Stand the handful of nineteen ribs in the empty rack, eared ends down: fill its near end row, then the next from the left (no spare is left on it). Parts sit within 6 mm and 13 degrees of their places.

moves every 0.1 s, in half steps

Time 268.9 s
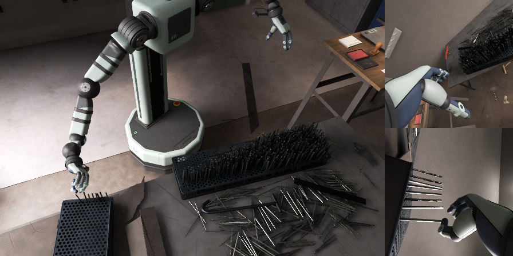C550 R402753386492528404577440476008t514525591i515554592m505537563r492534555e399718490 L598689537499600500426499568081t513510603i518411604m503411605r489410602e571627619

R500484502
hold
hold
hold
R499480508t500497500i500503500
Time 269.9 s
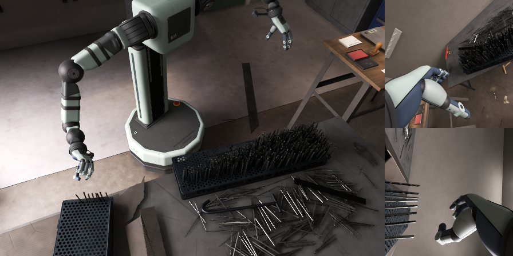C550 R410742393491535407574440470028t513512591i513568593m505537563r492534555e389693485 L598689537499600500426499568081t513510603i518411604m503411605r489410602e571627619

R576498544525506488500t499490506e584402402
R580498544527508489500i500505505e586420422 Le500502498
R582498544527508489500t500497502e563436454 Le500502502
R588490545527508489500e538436478
R594494549529508487500e517444494
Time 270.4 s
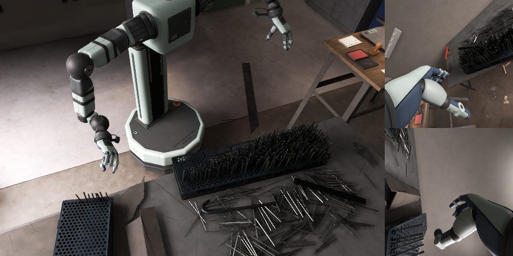C550 R433742404491558419565442451040t513503597i513575599m505537563r492534555e407672468 L598689537499600500426499568081t513510603i518411604m503411605r489410602e571627619

R599494552532508485500e514448497
R600494550532506485500
R600496550531506487500
R600498550531506487500
R596496550532506485500e528458499
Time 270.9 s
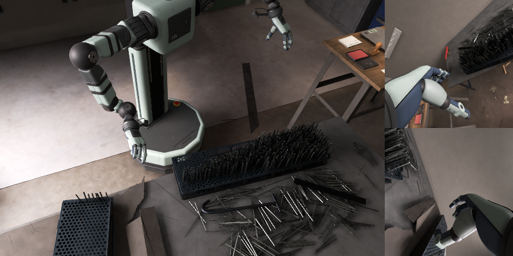C550 R459742417495579439554451431040t513503597i513575599m505537563r492534555e413660466 L599689537499600501426499568081t513510603i518411604m503411605r489410602e571627619

R590496547529506487500e532454499
R582496544527506489500e540452498
R574498541525504490500e540462498
R567500537523504490500e533480495
R565500536523506490500e543488490
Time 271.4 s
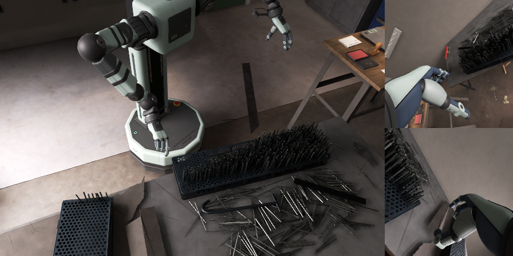C550 R480742427502591458545462419040t513503597i513575599m505537563r492534555e422651465 L599689537499600500426499568081t513510603i518411604m503411605r489410602e571627619

R569498537525506490500e580482486
R576498540529508491500e602478488
R588498545531510489500
R592502547531510487500
R592514545532508485500
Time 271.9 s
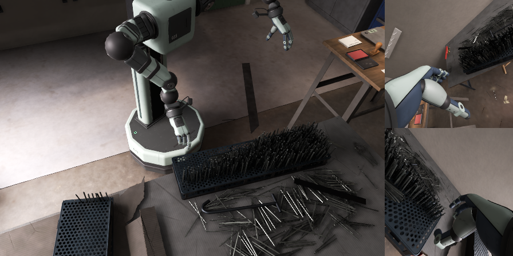C550 R503743439511598482536480409040t513503597i513575599m505537563r492534555e445647463 L599689537499600500426499568081t513510603i518411604m503411605r489410602e571627619

R586530543534508485500
R577554536532508485500
R564570528529508487500
R546576519523506488500
R529566511517504492500
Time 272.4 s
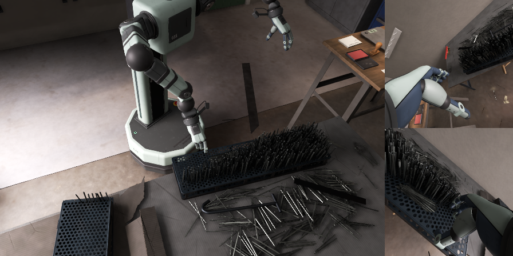C550 R521759447522597506529500404040t513503597i513575599m505537563r492534555e461656461 L599689537499600500426499568081t513510603i518411604m503411605r489410602e571627619

R514544505511502493500
R506524505506502497500
R502512502
R502506502502500498500
hold
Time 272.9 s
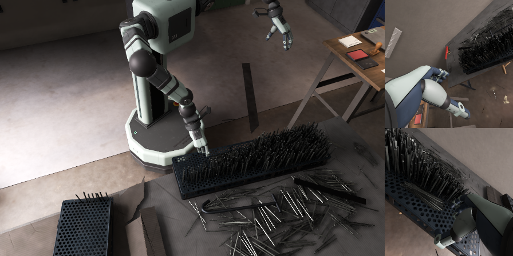C550 R523765448524596511528504404040t513503597i513575599m505537563r492534555e463662460 L599689537499600500426499568081t513510603i518411604m503411605r489410602e571627619

R498500500
hold
hold
R500500502
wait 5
R496498500
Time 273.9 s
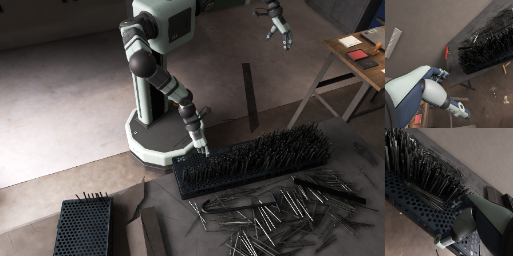C550 R523765448524596511528504404040t513503597i513575599m505537563r492534555e463662460 L599689537499600500426499568081t513510603i518411604m503411605r489410602e571627619

R496500500
hold
hold
hold
R515508512500498500500
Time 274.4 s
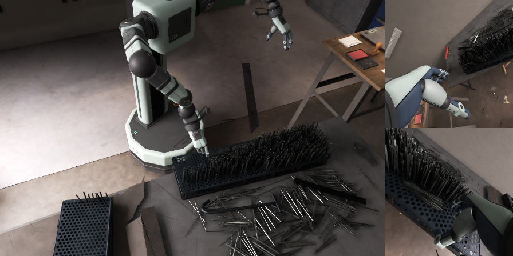C550 R523765447524596511528504404040t513503597i513575599m505537563r492534555e462662460 L599689537499600500426499568081t513510603i518411604m503411605r489410602e571627619

R528520519e536524506
R536526524500498500500e541528508
R532524521500498500500e537528508
R521518514
R507514507
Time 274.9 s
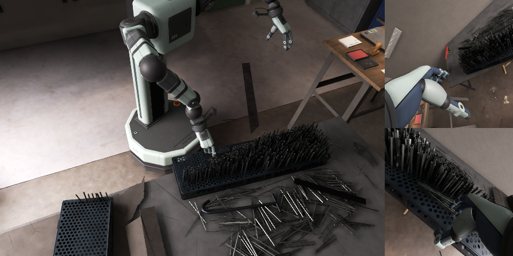C550 R530771452524597511530504405040t513503597i513575599m505537563r492534555e471667462 L599689537499600500426499568081t513510603i518411604m503411605r489410602e571626619

R500508502
hold
hold
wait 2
R500504502
R500510502
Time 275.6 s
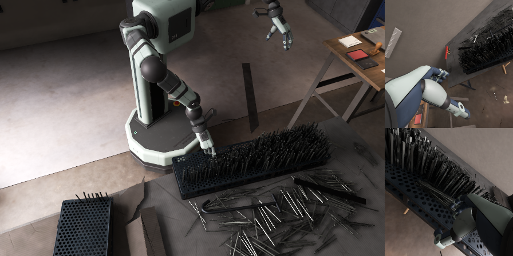C550 R531773452524596511530504405040t513503597i513575599m505537563r492534555e472669462 L599689537499600500426499568081t513510603i518411604m503411605r489410602e571626619

R500510502
R500508504500502500500i500501500
R497508506500504500500
R497508508
R497506508502504502500
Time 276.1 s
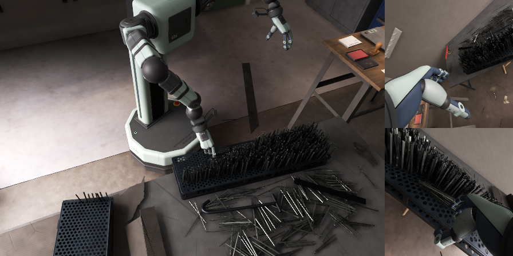C550 R531773453525596509528502404041t513503597i513576598m505537563r492534555e473670462 L599689537499600500426499568081t513510603i518411604m503411605r489410602e571627619

R497506510
R499506510502506502500
R499506514502508500500
R499506514502510500500
R496506516504510500500i499497501
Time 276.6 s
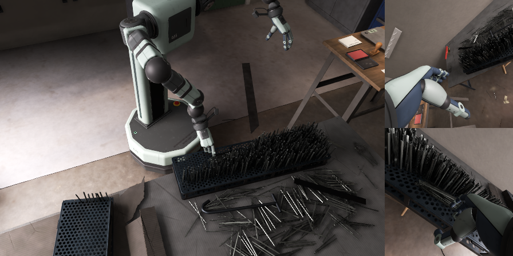C550 R531774455525596507521502402041t513503597i513577598m505537563r492534555e475671463 L599689537499600500426499568081t513510603i518411604m503411605r489410602e571627619

R496506516504510502500i499496501
R499504514502510502500
R499504514502510502500
R498504516502510500500
R496504516502512500500i500497501
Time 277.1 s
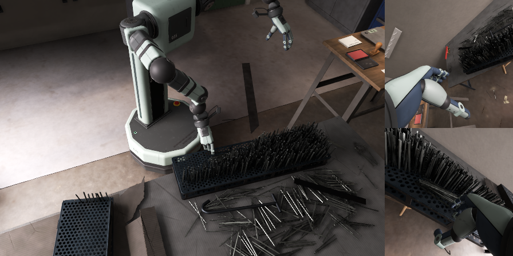C550 R531774458526596505512502401041t513503597i512577598m505537563r492534555e479672465 L599689537499600500426499568081t513510603i518411604m503411605r489410602e571626619

R499502514502510500500t500501498i500498501
R497496508t500505494i500499500
R494490499502502500500t500508493
R491486493500502498500t500510495
R487488491500504496500t501511498
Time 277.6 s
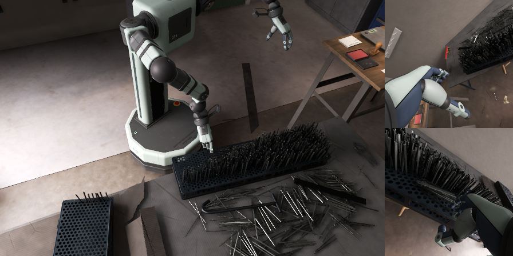C550 R530772458527596505508503400031t513512591i512575598m505537563r492534555e479672465 L599689537499600500426499568081t513510603i518411604m503411605r489410602e571627619

R487494491499504494500t501511499
R487500489499504492500t501510500
R487504487499504490500t501507500
R489504487499504490500
R489502489499504492500
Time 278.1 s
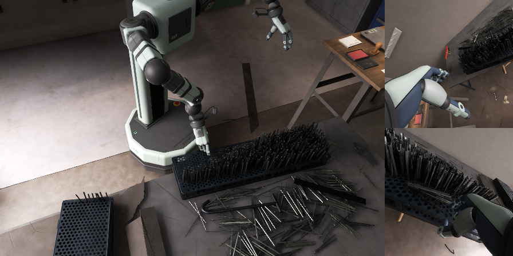C550 R528772454534594503504502400020t514524591i512575598m505537563r492534555e475672463 L599689537499600500426499568081t513510603i518411604m503411605r489410602e571626619

R489502489499504492500
R487502487499504490500
R487504487499504490500t500501500
R489502489499504492500t500502500
R491502493499502494500
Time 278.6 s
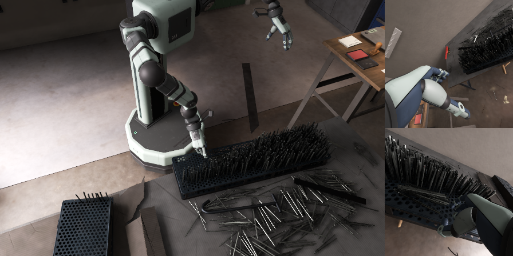C550 R525773451541591500500500400018t514525591i512575598m505537563r492534555e470673461 L599689537499600500426499568081t513510603i518411604m503411605r489410602e571627619

R496500498498502496500
R498500500t500496500i501497500m500500499
Rt500498498i501489499m500500498r500500499
R498500500t499493500i500497497m500499500r500500501
Rt500499500i500497493
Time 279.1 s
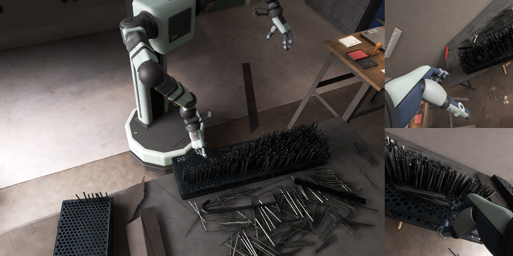C550 R525773451542591500500500400018t514522590i513569597m506537562r492534555e469673461 L599689537499600500426499568081t513510603i518411604m503411605r489410602e571626619

Rt500503501i500497494m500500501r500500501
Rt501506500i501493496
Ri501490499
Rt500498500i501489500
Ri501489500
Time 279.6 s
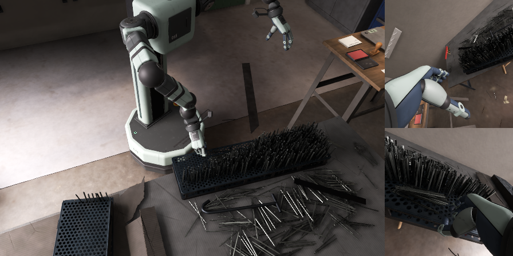C550 R525773451542591500500500400009t515525591i514558592m505537563r492534556e469673461 L599689537499600500426499568081t513510603i518411604m503411605r489410602e571626619

Ri501495500
Rt500499500i501496500
Rt500502500i500498500
Rt500504500
Rt501507497i501493497m500500499r500500498
R504500500500498500500t500501500i500499500m499500500r500500499
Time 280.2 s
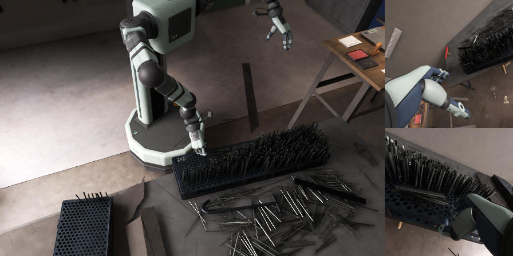C550 R525773451542591500500500400005t514526591i515551591m506537562r492534556e469673461 L599689537499600500426499568081t513510603i518411604m503411605r489410602e571626619

R516502500500496500500t500500499i500498499
R526504499500494500500t500499501i500503501r500500501
R532506499500494498500i500502501
R526508501500494500500
R516508502500496500500
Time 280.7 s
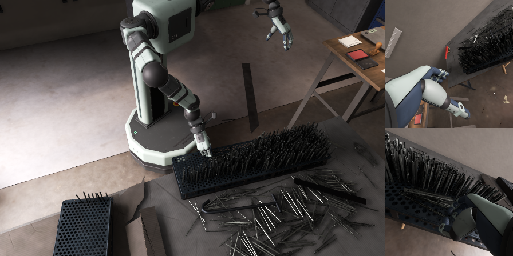C550 R531775450542591502504500400004t515527590i515552592m505537562r492534556e473675462 L599689537499600500426499568081t513510603i518411604m503411605r489410602e571626619

R506508501
hold
R500500500
Rt500501500i500499500m501500500
Rt500505500i500496500
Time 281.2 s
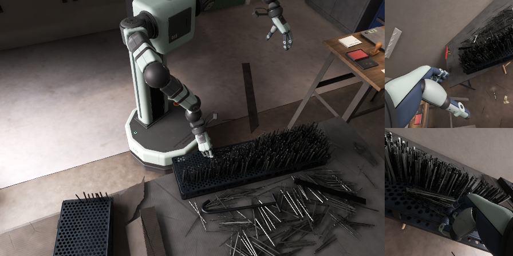C550 R532776450542591502505500400004t515528590i515551592m505537562r492534556e474675463 L599689537499600500426499568081t513510603i518411604m503411605r489410602e571626619

Ri500495500
Ri500495500
R498500502t500503500i501495500
Rt500503500i501495500
Rt500503500
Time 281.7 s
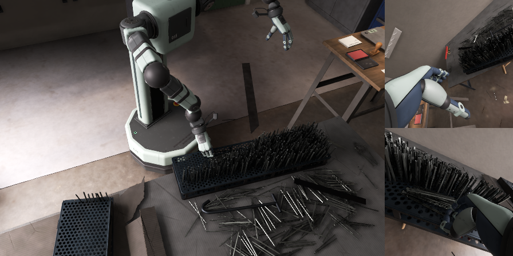C550 R532776450542591502505500400000t515533591i516545592m506537562r492534556e474675463 L599689537499600500426499568081t513510603i518411604m503411605r489410602e571627619

Rt500499500i500499500
Rt500502498i500497498m500500499r500500499
Rm500500497r500500497
Rt500503498i500496498
Rm500500497
R500494502499500506500m500500497r500500498
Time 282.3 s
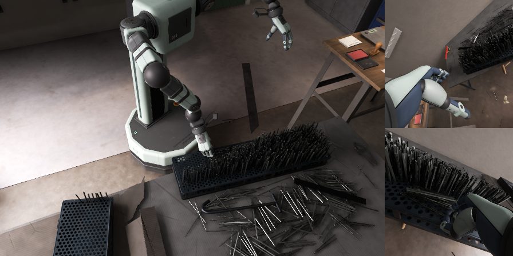C550 R532776450542591502505500400000t514532590i516544592m506537560r492534553e474675463 L599689537499600500426499568081t513510603i518411604m503411605r489410602e571627619

R500484500499500514500i501497499r500500498e512494503
R504474496494496520500m500500498e519484510
R507468495490490525500t501503499r500501499e531480513
R509466491483486528500e536478520
R509468487481482528500
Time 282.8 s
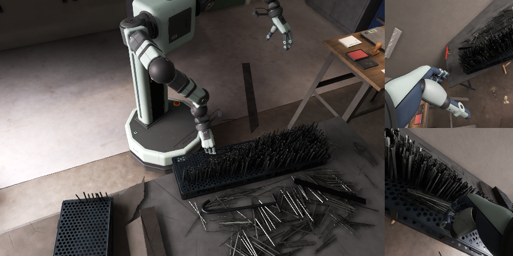C550 R533771449525597498511495401000t515532590i516544592m506537557r492535551e479671465 L599689537499600500426499568081t513510603i518411604m503411605r489410602e571626619

R514468485481480526500
R513470487481478526500
R515470489479478526500
R517472492481478526500
R519470492481478526500
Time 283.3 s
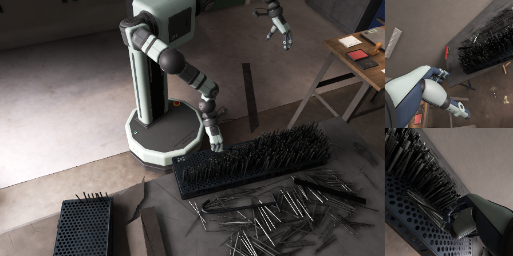C550 R537763445503599484533484407000t515532590i516544592m506537557r492535551e488665471 L599689537499600500426499568081t513510603i518411604m503411605r489410602e571626619

R519472494481478526500
R520474496479480526500
R524476500481480526500
R526476501481478526500
R524476500481478526500
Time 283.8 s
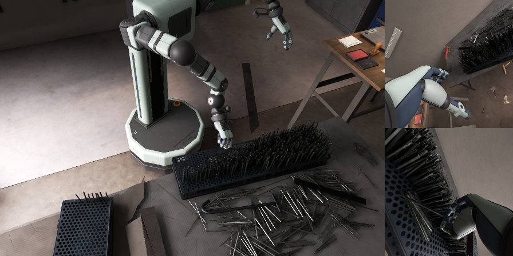C550 R542756444484593466555480419000t515532590i516544592m506537557r492535551e497662479 L599689537499600500426499568081t513510603i518411604m503411605r489410602e571626619

R526478503479478526500
R526478505481478526500
R522474506481478526500
R514464503482478524500
R490440497484480523500
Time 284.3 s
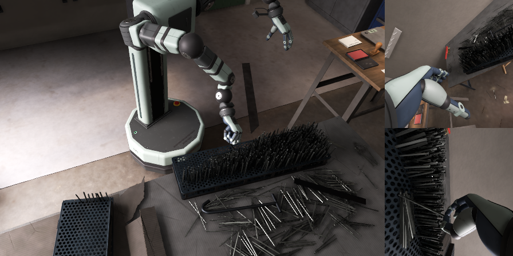C550 R548749444472580447574483435000t515532590i516544592m506537557r492535551e504660488 L599689537499600500426499568081t513510603i518411604m503411605r489410602e571626619

R465416491486484519500e474434497
R443408482488488517500
R430416479488488515500
R417436470491490511500
R405458463495494508500
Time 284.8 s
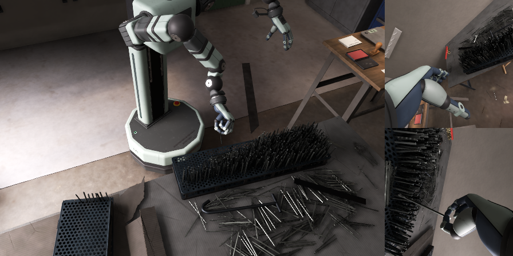C550 R534728439469569435584488447000t515532591i516544592m506537557r492535551e492641486 L599689537499600500426499568081t513510603i518411604m503411605r489410602e571627619

R398478456498498504500
R396490456498498502500e420476456
R396498456500498502500
R396498456
R396498456500500502500
